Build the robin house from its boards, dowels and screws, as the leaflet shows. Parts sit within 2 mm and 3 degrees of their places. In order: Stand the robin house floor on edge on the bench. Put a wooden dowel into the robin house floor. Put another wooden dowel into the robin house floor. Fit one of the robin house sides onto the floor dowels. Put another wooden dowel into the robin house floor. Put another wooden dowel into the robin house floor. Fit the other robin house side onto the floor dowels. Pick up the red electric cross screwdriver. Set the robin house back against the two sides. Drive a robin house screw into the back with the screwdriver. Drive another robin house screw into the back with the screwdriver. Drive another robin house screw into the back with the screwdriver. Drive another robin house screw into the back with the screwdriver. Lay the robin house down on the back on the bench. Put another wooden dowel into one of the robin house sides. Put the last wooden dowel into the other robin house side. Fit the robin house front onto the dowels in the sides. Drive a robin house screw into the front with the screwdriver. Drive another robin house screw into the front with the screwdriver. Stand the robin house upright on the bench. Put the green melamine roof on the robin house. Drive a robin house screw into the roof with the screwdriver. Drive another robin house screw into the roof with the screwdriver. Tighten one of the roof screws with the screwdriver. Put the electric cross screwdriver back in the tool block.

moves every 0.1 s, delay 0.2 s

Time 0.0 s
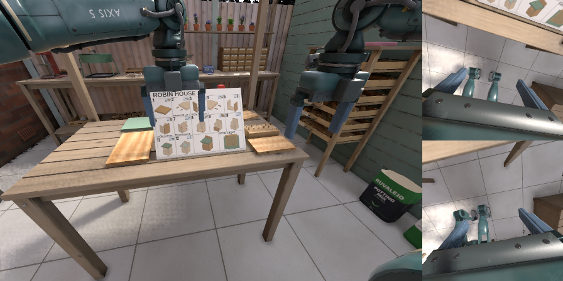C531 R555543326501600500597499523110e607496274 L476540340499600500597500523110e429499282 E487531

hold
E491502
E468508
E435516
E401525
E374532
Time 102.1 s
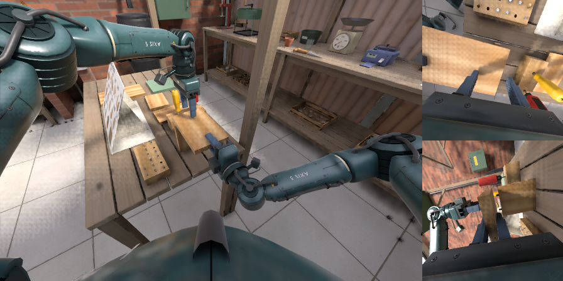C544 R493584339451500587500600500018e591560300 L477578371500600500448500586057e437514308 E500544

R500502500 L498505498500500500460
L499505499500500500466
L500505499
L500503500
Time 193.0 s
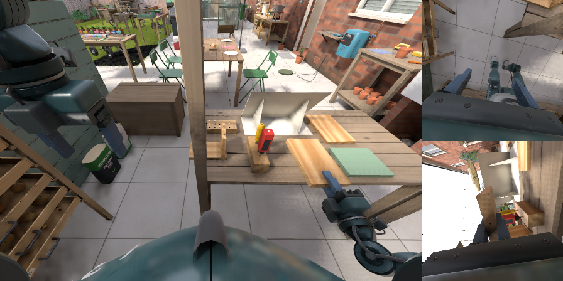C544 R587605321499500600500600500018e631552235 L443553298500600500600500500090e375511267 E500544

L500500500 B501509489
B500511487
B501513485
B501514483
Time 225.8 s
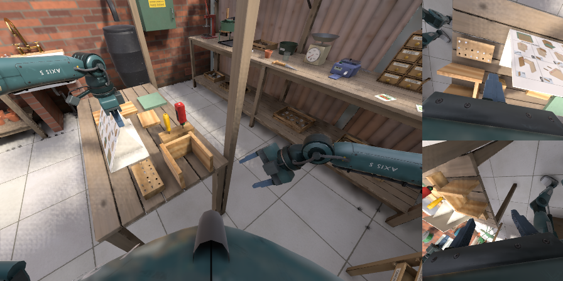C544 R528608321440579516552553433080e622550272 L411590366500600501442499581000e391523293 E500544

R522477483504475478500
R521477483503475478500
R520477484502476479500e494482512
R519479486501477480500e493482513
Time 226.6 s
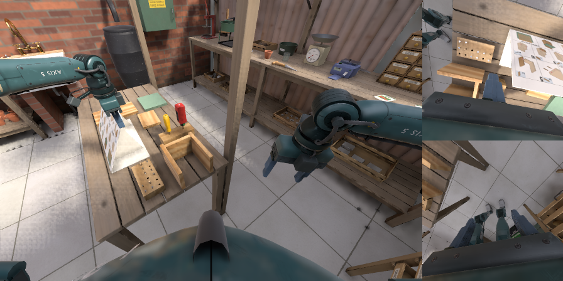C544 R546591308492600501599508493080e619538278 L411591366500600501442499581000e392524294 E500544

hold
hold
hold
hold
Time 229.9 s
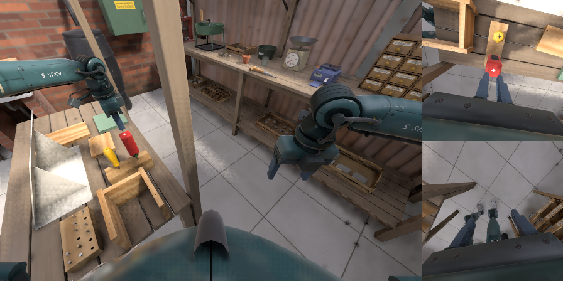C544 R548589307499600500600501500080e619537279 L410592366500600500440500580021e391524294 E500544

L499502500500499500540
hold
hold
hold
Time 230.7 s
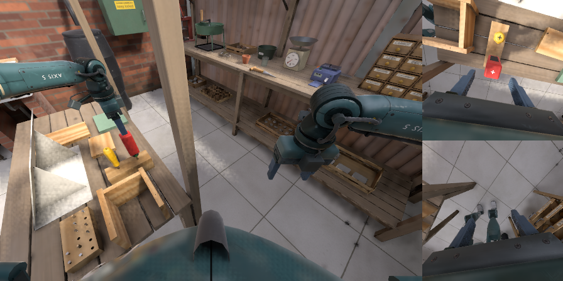C544 R548589307499600500600501500080e619537279 L410593366500600500437500578075e391525293 E500544

L499517499
L500524499500501500495
L500529500
L500532500
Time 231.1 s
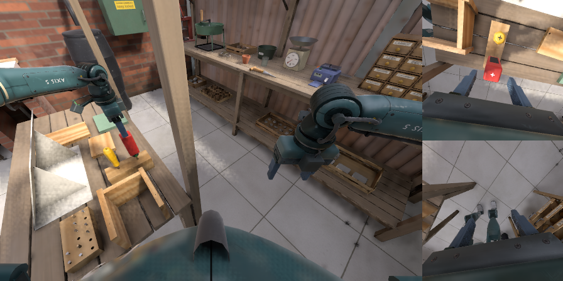C544 R548589307499600500600501500080e619537279 L410598365500600500437500578063e391526294 E500544

L500532500
L500531500500500500490
L500528500
L499524500
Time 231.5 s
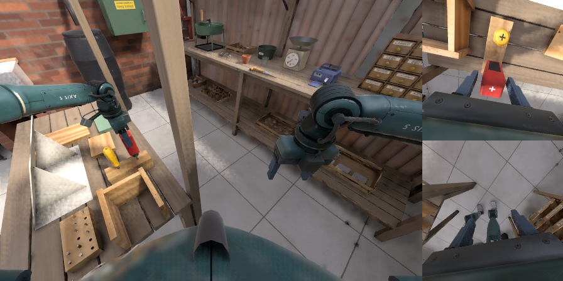C544 R548589307499600500600501500080e619537279 L410611366500600500438500578058e392532295 E500544

L500516500
L500510500
hold
L500501500
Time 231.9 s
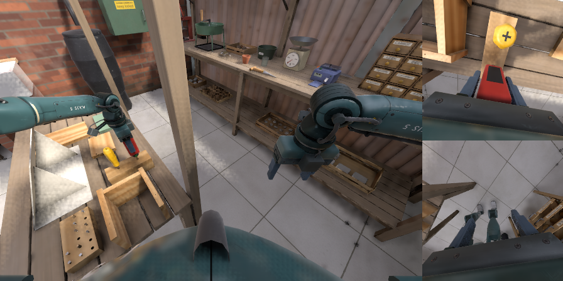C544 R548589307499600500600501500080e619537279 L410620365500600500438500578053e393538297 E500544

hold
L500500500500500501460
L500500500500500501460
L500500500500500500460
L500500500500500500460
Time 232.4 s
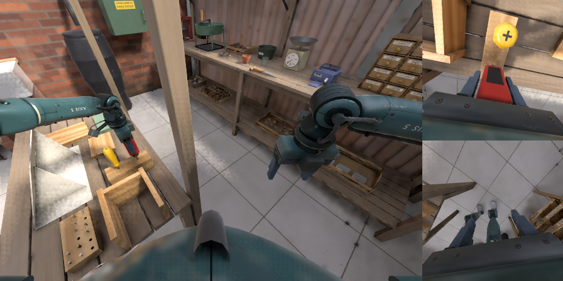C544 R548589307499600500600501500080e619537279 L409621366500600500438500578049e394538297 E500544

L500500500500500500490
L500500500500500500490
L500500500500500500490
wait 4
L500495500
L500489500
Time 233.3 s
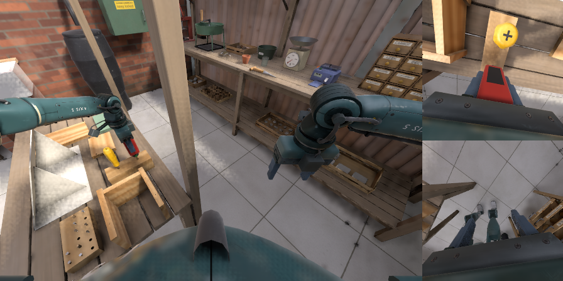C544 R548589307499600500600501500080e619537279 L410621366500600500438500579042e394538297 E500544

L500479501
L500471501
L500463500e497479497
L500461500
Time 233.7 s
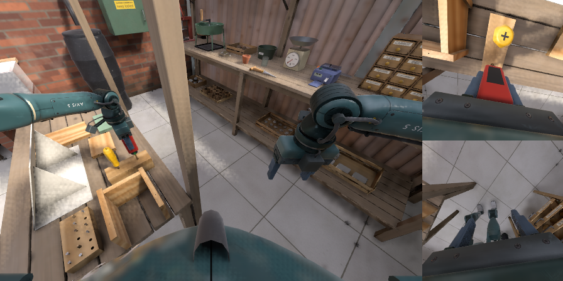C544 R548589307499600500600501500080e619537279 L410615366500600500438500579042e393536296 E500544

L500467500
L501475497500503500500
L507475483500516499500
L514470468500530499500
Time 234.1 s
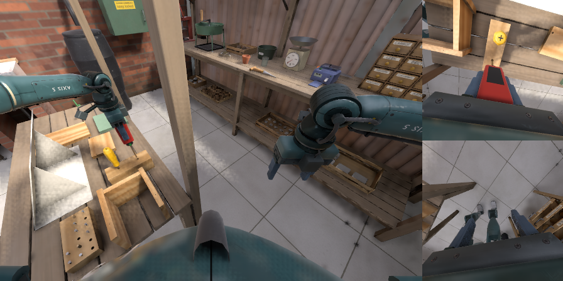C544 R548589307499600500600501500080e619537279 L409601365499600500438500579042e392529295 E500544

L516472462500536499500
L515477464500535500500
L514482466499533500500
L515482467499533499500e487493481
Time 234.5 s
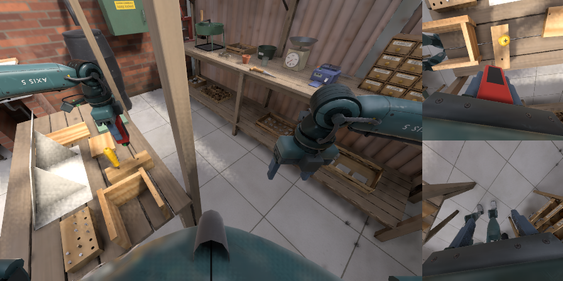C544 R548589307499600500600501500080e619537279 L414591353500600500475500597042e384523287 E500544

L515481466500534499500e488493481
L515481465500534500500e488495481
L514482465500533500500e489497482
L514482466500532499500e491498484
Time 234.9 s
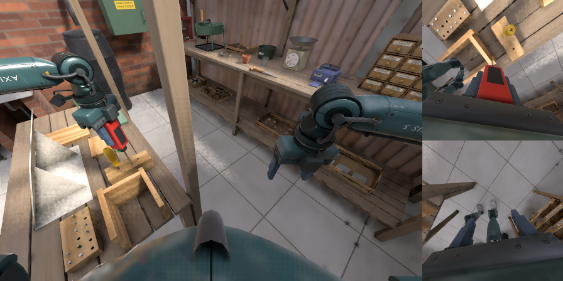C544 R548589307499600500600501500080e619537279 L420583339500600501523500597042e378520278 E500544

L514482466500533499500e492499485
L514482466499533500500e493499487
L514481466499533500500e495497488
L514481467500533499500
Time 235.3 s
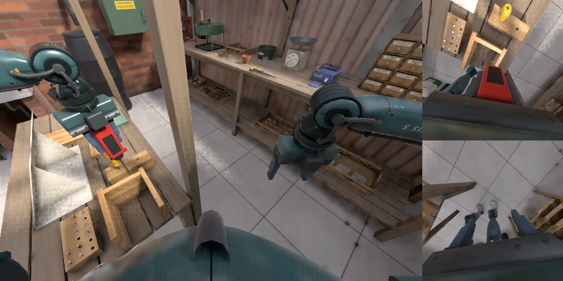C544 R548590307499600500600501500080e619537279 L426576325500600501565499576042e374520270 E500544

L514482467500533499500
L514482466500532500500
L513483469500530500500
L511485474499526500500
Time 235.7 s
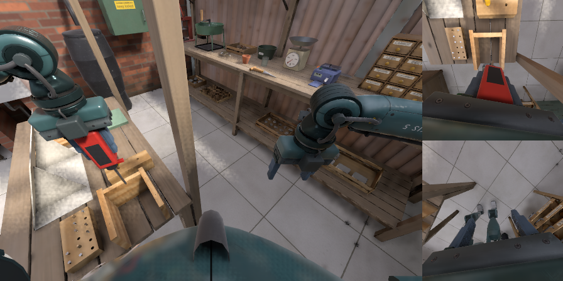C544 R548589307499600500600501500080e619537279 L432568310500600500593500537042e372519265 E500544

L508489480499519500500
L506493488500512499500
L503496494500506499500
hold
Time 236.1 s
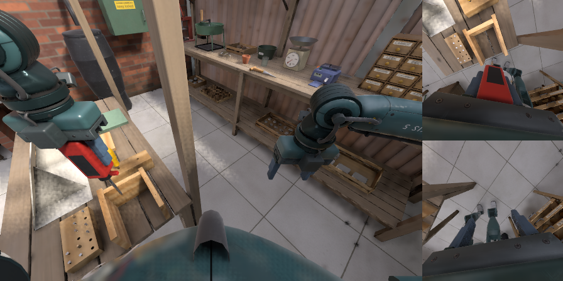C544 R548589307499600500600501500080e619537279 L436563300500600500600500504042e371518263 E500544

hold
hold
B501499504
B504496517
B508491535
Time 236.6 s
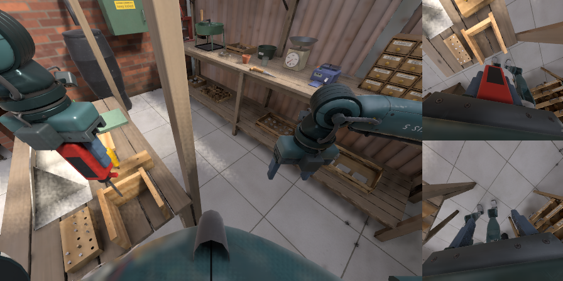C544 R548589307499600500600501500080e619537279 L436563299501600500600499500042e371518263 E500544

B512487551
B515484562
B516484565
B515485562
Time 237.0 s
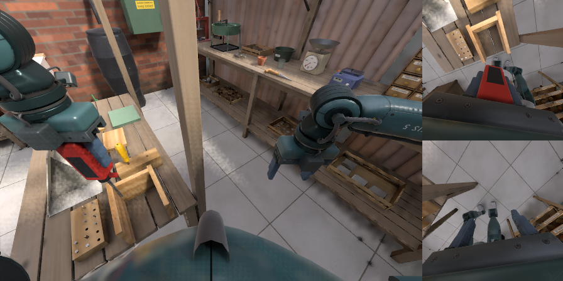C544 R548589307499600500600501500080e619537275 L436563299501600500600499500042e371518265 E500544

B512487552
B508491537
B504496519
B501498506
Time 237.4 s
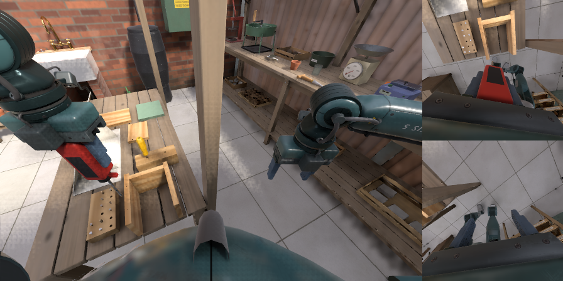C544 R548589307499600500600501500080e619537277 L436563299501600500600499500042e371518264 E500544

B500497503
B500493507
B501490512
B501486516
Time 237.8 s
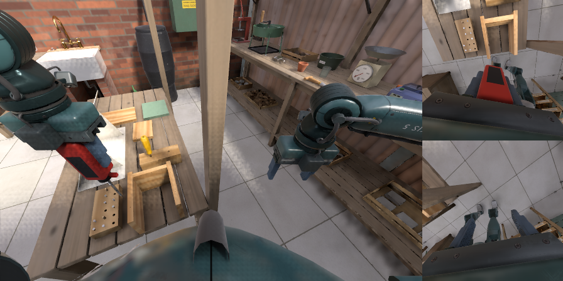C544 R548589307499600500600501500080e619537279 L437563299501600500600499500042e371518263 E500544

B501483520
B501480524
B502477527
B502475530
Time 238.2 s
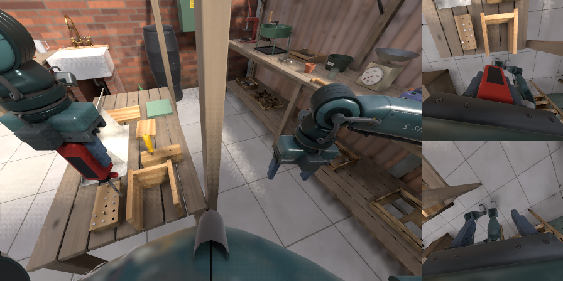C544 R548589307499600500600501500080e618537278 L437563299501600500600499500042e370518264 E500544

B502472533
B502470535
B503467538
B503466540
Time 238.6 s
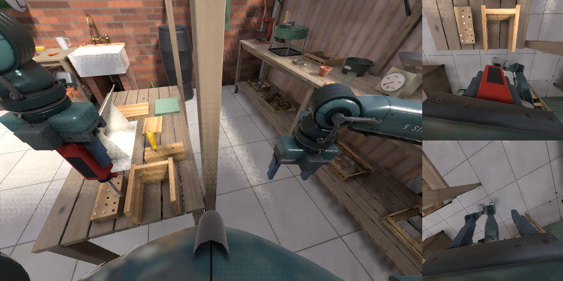C544 R548589307499600500600501500080e618537277 L437563299501600500600499500042e370518264 E500544

B503464543
B503463545
B504462546
B504461546
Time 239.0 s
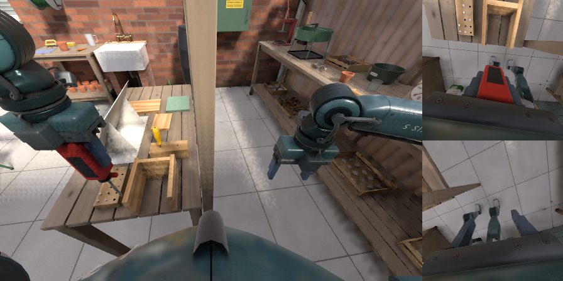C544 R548589307499600500600501500080e618537277 L437563299501600500600499500042e369518265 E500544

B504460547
B503460547
B503460548
B504460548
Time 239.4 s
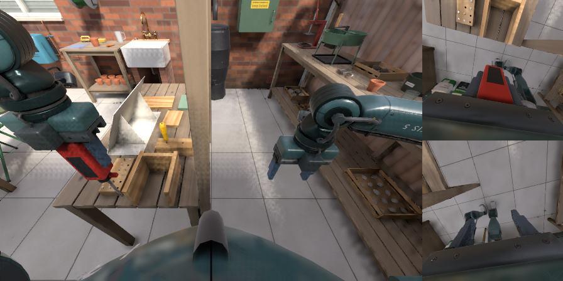C544 R548589307499600500600501500080e617537277 L436563299501600500600499500042e369518265 E500544

B504460547
B504461546
B503462545
B503464543
